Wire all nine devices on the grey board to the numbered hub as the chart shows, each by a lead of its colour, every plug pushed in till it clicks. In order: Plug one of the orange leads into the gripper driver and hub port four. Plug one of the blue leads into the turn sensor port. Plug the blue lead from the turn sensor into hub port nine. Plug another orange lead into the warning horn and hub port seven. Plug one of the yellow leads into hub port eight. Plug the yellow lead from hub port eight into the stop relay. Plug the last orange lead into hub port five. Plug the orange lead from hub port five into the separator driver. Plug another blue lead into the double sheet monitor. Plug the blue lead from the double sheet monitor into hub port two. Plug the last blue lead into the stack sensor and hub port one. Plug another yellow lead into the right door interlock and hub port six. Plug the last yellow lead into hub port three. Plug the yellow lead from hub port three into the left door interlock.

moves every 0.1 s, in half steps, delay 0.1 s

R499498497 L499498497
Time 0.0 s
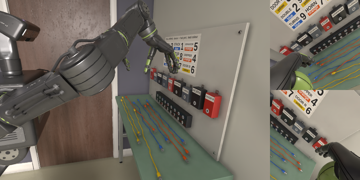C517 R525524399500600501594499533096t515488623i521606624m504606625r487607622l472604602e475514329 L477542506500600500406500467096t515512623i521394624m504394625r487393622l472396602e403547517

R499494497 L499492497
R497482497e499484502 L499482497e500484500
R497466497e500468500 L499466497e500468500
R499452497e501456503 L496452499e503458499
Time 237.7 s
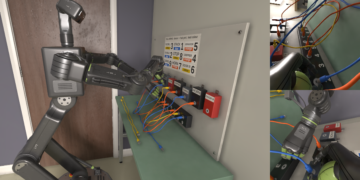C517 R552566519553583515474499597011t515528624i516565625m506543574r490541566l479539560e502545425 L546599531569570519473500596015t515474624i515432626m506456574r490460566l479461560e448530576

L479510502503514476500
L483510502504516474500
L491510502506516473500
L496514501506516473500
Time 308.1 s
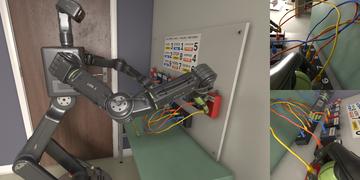C517 R578566403555583508485500599011t515528624i515566625m506543574r490540566l479540560e490551366 L557600481568572516477500597010t515471625i515435625m506456574r490460566l478461560e470539549

Lt500495500i500504500
Lt500499500i500504501
Li500504500
Rl500499500 Lt501495499
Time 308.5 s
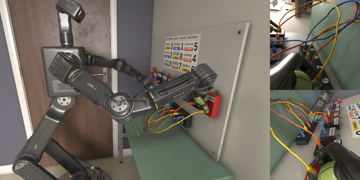C517 R578566403555583508485500599011t515528624i515566625m506543574r490540566l479539560e490551366 L557600481568572516477500597003t515466625i515439626m506456574r490460566l478461560e470539549

Lt501490497i501506497m500500498r500500498l501500498
Lt502485495i502510496m500500497r500500497
Li502511495l501500497
Rl499500500 Lt501486496i502513496m500500497r500500497
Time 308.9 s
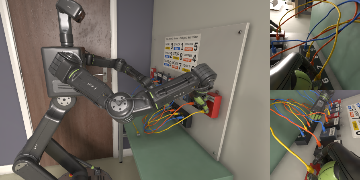C517 R578566403555583508485500599011t515528624i515566625m506543574r490540566l479539560e490551366 L557600481568572516477500597001t515464624i516440625m506456573r490460564l479460558e470539549

Lt501487496m500500497r500500497l501500498
Lm500500497r500500497l500500498
Lm500500497r500500497l500500498
Rl499500500
Lt502484494i503515494m500500497r500499497l500499498
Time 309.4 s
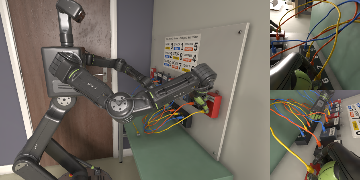C517 R578566403555583508485500599011t515528624i515566625m506543574r490540566l479539560e490551366 L557600481568572516477500597001t515464624i516440625m506456567r490460559l479460554e470539549

L500496502t503475490i504523490m500500497
Rl498500500 L502492502t503473488i504525488l500499498e507480495
L503492503i503525488m500500497r499499499e505480497
L505494503500502500500i500526488l500499499e508488492
L513496507r500499499l500499499
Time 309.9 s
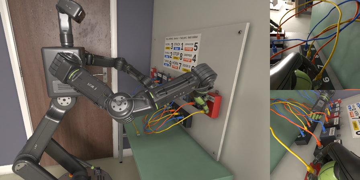C517 R578566403555583508485500599011t515528624i515566625m506543574r490540566l478539560e490551366 L557600482568572516477500597000t516463624i519441625m506456564r490459557l478459552e471537549

L520496513
L521494515
L521494515i504525488m500499500r500499499
L519496514500498498500t497475489
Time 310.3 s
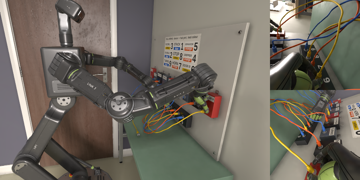C517 R578566403555583508485500599011t515528624i515566625m506543574r490540566l477539560e491551366 L558600481567573515478500598000t520462624i516441625m506456563r490458556l478458551e472535547

Lt498474489
hold
hold
L507500508
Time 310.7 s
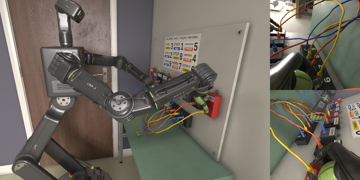C517 R578566403554584508485500599011t515528624i515566625m506543574r490540566l477539560e491551367 L559599481567573515478501598000t522462624i517440625m506455563r490457556l478458551e472534547

L502498502t497481492i502520492
Rl499499500 L502500502t499493498i501507498
Lt501501500i501499500
L503498503t501503500i501497500
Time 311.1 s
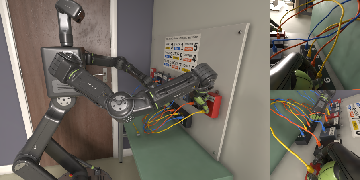C517 R578566403555583508485500599011t515528624i515566625m506543574r490540566l477538559e491551366 L558599481567572515478500597000t521463624i516440625m506455563r490457556l478458551e472535548

Rl499500501 Lt500504500i500495500
Lt496507500i499494500m500502504r500500503l501502502
Lt494507500i499497500m500501506r500501504l501503503
Lt494505500m500500506r500502507l500501504
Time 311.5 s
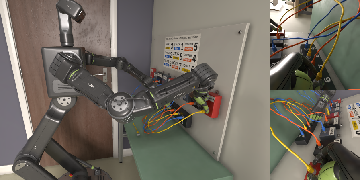C517 R579566403555583508485500599011t515528624i515566625m506543574r490540566l476538560e491551366 L559600481567572516477500597008t521468624i517435625m506455564r490457556l478459551e472536547

Lt496501500i499501500m500499504r500501504l500501503
Lm500499504r499499504
Lm500500502r500500502l500500502
Lm500500502r500500502l500500502
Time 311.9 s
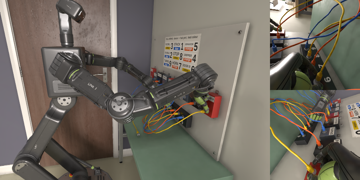C517 R579566403555583508485500599011t515528624i515566625m506543574r490540566l476538560e491551366 L559599481568572516477500597012t515472624i515434625m506455570r490459563l478461556e472536548

Lm500500502
Lr500501501l501500502
L492498500m500500501r500501501
Rl500501500 L488500499m500501501r500501501l500500502
L486502499l500500501
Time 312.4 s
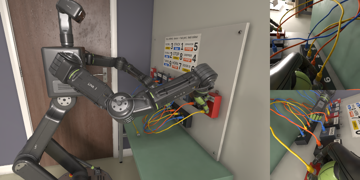C517 R578566403555583508485500599011t515528624i515566625m506543574r490540566l476538560e491551366 L558600481567572516477500597012t515472624i515434625m506455573r490460565l479461559e472536548

L488500499m500501501
L492500500
hold
hold
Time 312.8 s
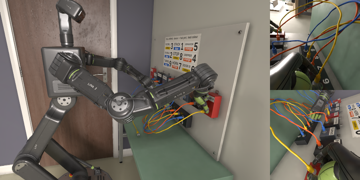C517 R578566403555583508485500599011t515528624i515566625m506543574r490540566l476538560e490551366 L557600481567572516477500597011t515472624i515435625m506457574r490460566l479461559e471538549

hold
L498498500
Lt500495500i500505500
Rl500500501 L498500500
Lt500495500i500505500
Lt500495500i501505500
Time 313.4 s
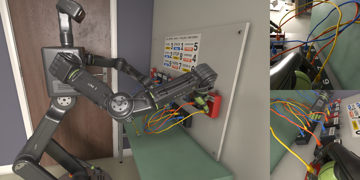C517 R578566403555583508485500599011t515528624i515566625m506543574r490540566l476538560e490551366 L557600481567572516477500597006t515468625i515438625m506457574r490460566l479461559e471538549

Lt500500499i501505500
Rl499500500
Lt500494498i500505498
Lt501488497i501508497m500500497r500500498l500500498
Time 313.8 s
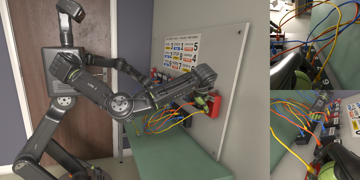C517 R578566403555583508485500599011t515528624i515566625m506543574r490540566l476538560e490551366 L557600480568572516477500597004t515468624i516442626m506457574r490460566l479461559e471538549

Lt502484496i502511496r500500497l501500497
Li502511496m500500497
Lm500500497r500500497l501499497
Lt501487496i502512495m500500497r500500497
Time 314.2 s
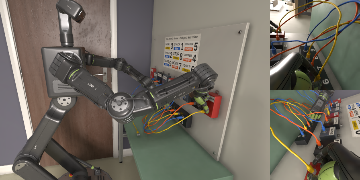C517 R579566403555583508485500599011t515528624i515566625m506543574r490540566l476538560e491551366 L557600481568572516477500597001t515466624i516442625m506456571r490460563l479461557e471538549

Lm500500497l500500498
Lm500500497r500500497l500500498
L498496502
Lm500500497r500499497l500499498
L497494503
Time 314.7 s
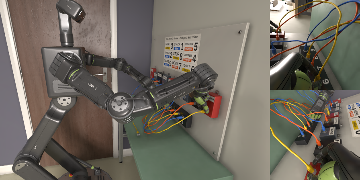C517 R579566403555583508485500599011t515528624i515566625m506543574r490540566l476538560e491551366 L557600481567572516477500597001t515466624i516442625m507456567r490460559l479460553e471538549

Lm500500497l500499498
Lm500499498r499499499
hold
hold
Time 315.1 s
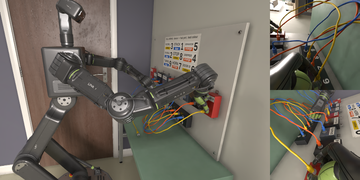C517 R579566403555583508485500599011t515528624i515566625m506543574r490540566l475538560e491551366 L557600481567572516477500597002t515465624i516442625m507455563r490459557l478459551e471537549

L503496505t502480493i503519493r500498500
Rl500499500 L508496508t503474490i504524489
L514496511t503474489i504525488r500499499l500499500
L520496513
L521496515t501475489
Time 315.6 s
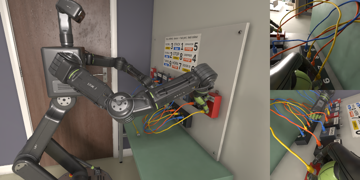C517 R578566403555583508485500599011t515528624i515566625m506543574r490540566l475537560e491551366 L557600481567573515478500597001t517464624i517442625m507455563r490457557l478459551e471536548

Rl500501500 L517496514
L513496513
hold
hold
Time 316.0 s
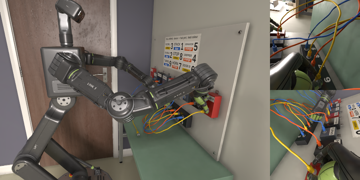C517 R578566403554584508485500599011t515528624i515566625m506543574r490540566l475538560e491551366 L559599481567573515478501598001t519464624i516442625m507455563r490457556l478458551e472535547

L505498507
L500498502t498481493i503519492
L500498502t499493498i501507498
L502498502500498498500t501501500i500499500
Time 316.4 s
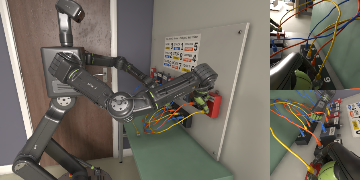C517 R578566403554584508485500599011t515528624i515566625m506543574r490540566l476538560e491551366 L559600481567572515478500597001t518465624i516442625m507455563r490457556l478458551e472535548

Rl500500501 L502498502t501503500i500497500
Lt500504500i500495500
Lt498505500i500494500m500500502r500502504l501502502
Lt497504500i499496500m500501507r500501504l500501503
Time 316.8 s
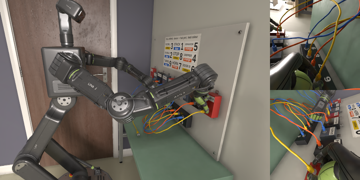C517 R579566403555583508485500599011t515528624i515566625m506543574r490540566l476538560e491551366 L559599482568572516477500597006t519468624i516439625m507455563r490457556l478458551e472536548

Lt497502500m500501505r500502507l501502506
R498498502 L496498501l500501503
R492496500 L492496500m500501504r500500503l501502503
R486492499 L486492499r500500502l501501503
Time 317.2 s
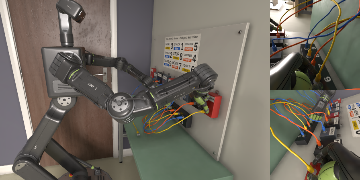C517 R579566403555583508485500599011t515528624i515566625m506543574r490540566l476538560e491551366 L559600482568572516477500597011t516472624i515435625m507456569r490460563l479460556e472536548

R478486497l500501500 L476486497r500500502
R468480495l502501499 L468482495m499500502r500500502
R453476492 L457476491m499499502
R437476488l502500499 L447470488r500500501
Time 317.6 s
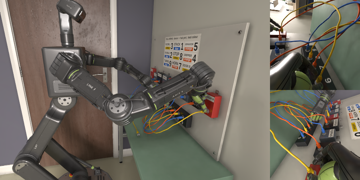C517 R575564402554584508485500599011t515528624i515566625m506543574r490540566l476539560e488552363 L555597481568572516477500597011t516472624i515435625m507458572r490460565l479461559e470537551

R418474490l502500500 L432462483500498500500
R404476497 L420456480500494500500
R401488523 L414452479500488500500
R405504549 L414452479500480498500
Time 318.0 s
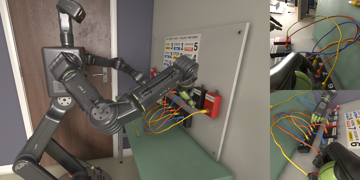C517 R559559400555583507486501599011t515528624i515566625m506543574r490540566l479539560e478554352 L542590477567572517475500597011t516472624i515435625m506457574r490460566l479461559e466538557

R412516565 L415454487500474498500e500504498
R417522572 L416458502500470498500e503500497
R419522572 L429468536500468498500e491500512
R419520572 L442484567498468500500e475502529
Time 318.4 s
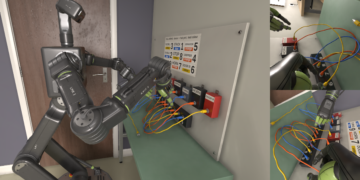C517 R540562413555584507486501599011t515528624i515566625m506543574r490540566l479539560e469557346 L524580475565571528459501591011t516472624i515435625m506457574r490460566l479461559e465540558

R423518571500504500500 L451492585498468500500
R431516565500512498500 L458496591500468498500
R455512547500522498500 L463496592500466498500
R481508533501532496500 L465498593500466498500
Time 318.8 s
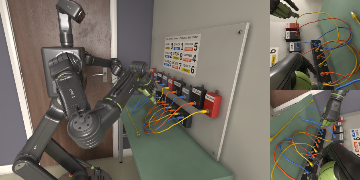C517 R524567427555583504490501599011t515528624i515566625m506543574r490540566l479539560e466560347 L513577492557571542439503579011t516472624i515435625m506457574r490460566l479461559e457541567

R507506526499536494500 L476502593500466498500e455496539
R520508529499536494500 L487504595500464500500
R523508534499536494500 L493504597500464500500
R518508539499536494500 L491506598500466498500
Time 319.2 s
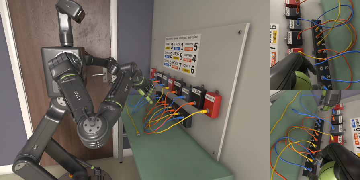C517 R524569433557581490515501599011t515528624i515566625m506543574r490540566l479539560e471566354 L507578512546570554421504561011t516472624i515435625m506457574r490460566l479461559e447540575

R507508542497536493500 L484504599500468498500
R495508544497538493500 L481500598500470498500e444486531
R482508543499538494500 L478500593500470498500e444484531
R475508542499536494500 L474498592500470498500e441486528
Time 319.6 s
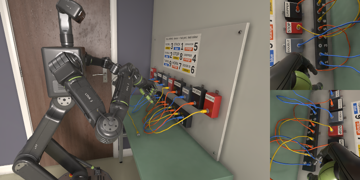C517 R527572441555579474541501591011t515528624i515566625m506543574r490540566l479539560e479573370 L505579534532570564409505541011t516472624i515435625m506457574r490460566l479461559e435539583

R466508535497536493500 L469496594500470498500e437486525
R461506530497534493500e519512574 L469496587500474498500e438484521
R463500529501524494500e543466536 L471496565500480498500
R472500514501516496500e567416494 L478496542500486498500
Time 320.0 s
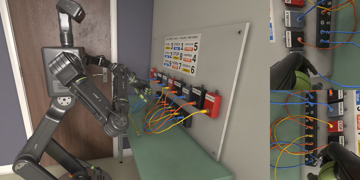C517 R520574449550576459564500577011t515528624i515566625m506543574r490540566l479539560e483578387 L498579554519570569402507520011t516472624i515435625m506457574r490460566l479461559e422536588

R480504500500512498500e574384479 L486494528500490500500
R478504505502510500500e577356494 L486494528500490500500
R480504500500512502500e570334509 L483494529500490500500
R477508483498524502500e553330530 L474494543500486498500
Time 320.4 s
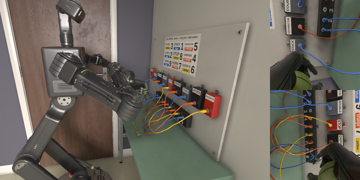C517 R514574452548575455571497571011t515528624i515566625m506543574r490540566l479539560e498555386 L495578563513570570401507511011t516472624i515435625m506457574r490460566l479461559e415534590

R467514474498534500500e536338561 L462492563500478498500
R463514473499538496500e518358586 L448488577498474498500
R467514472499538496500e504390585 L442488579498472498500
R478518479499538496500e498434573 L440500569500472498500
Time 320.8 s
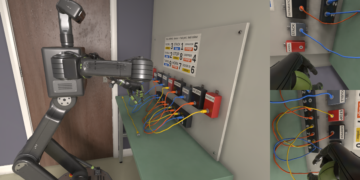C517 R508577447539573445584496554011t515528624i515566625m506543574r490540566l479539560e506521398 L487577576504570571400508497011t516472624i515435625m506457574r490460566l479461559e404531591

R492524488499538496500e495468569 L441522553500476498500
R501534494499536496500e495496562 L452550531500482500500
R502546498499532496500e500516549 L469576512500490500500
R503568497500524498500e499542541 L484594500
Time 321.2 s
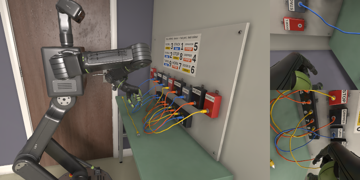C517 R506582444526572435595492529011t515528624i515566625m506543574r490540566l479539560e506512412 L474582588492571570403510480011t516472624i515435625m506457574r490460566l479461559e394528591

R506588493500512498500 L495596503502498500500
R506598489 L501592506
R504596491 L503584505
R502582492 L501570504
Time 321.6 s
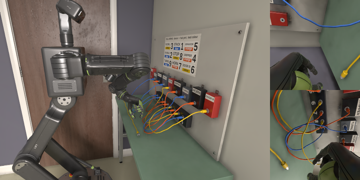C517 R507600443519571432598491518011t515528624i515566625m506543574r490540566l479539560e506524418 L473603589490570571403509477011t516472624i515435625m506457574r490460566l479461559e399534591

R501560494 L499550504
R501534496 L500528502
R499514496 L500510498
hold
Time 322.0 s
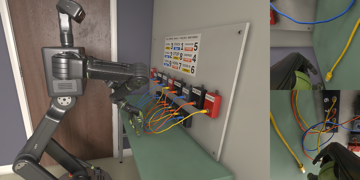C517 R508614442519571432598491518011t515528624i515566625m506543574r490540566l479539560e505534420 L473615590490570571403509477011t516472624i515435625m506457574r490460566l479461559e403539590

hold
hold
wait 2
R499498496 L499494496
hold
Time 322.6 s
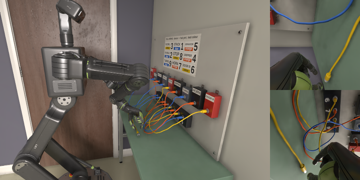C517 R508614442519571432598491518011t515528624i515566625m506543574r490540566l479539560e505534420 L473615590490570571403509477011t516472624i515435625m506457574r490460566l479461559e403540590

hold
hold
R498508498 L500508498500502498500
R498520500500498500500 L501518496
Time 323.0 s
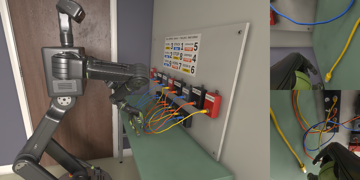C517 R508614442519571432598491518011t515528624i515566625m506543574r490540566l479539560e505534419 L473615590490570571403509477011t516472624i515435625m506457574r490460566l479461559e403540590

R498528500498498500500 L499526496500502500500
R498528498 L499530496
R498522498 L498524498
R498516500 L498514498
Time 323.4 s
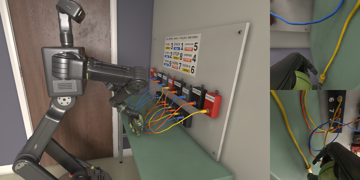C517 R508619442520570432598491519011t515528624i515566625m506543574r490540566l479539560e504538421 L473620590492570571403510479011t516472624i515435625m506457574r490460566l479461559e405542590

L498506498
hold
R499502496
Rt503504501i501495500 Lt501496500i500504500
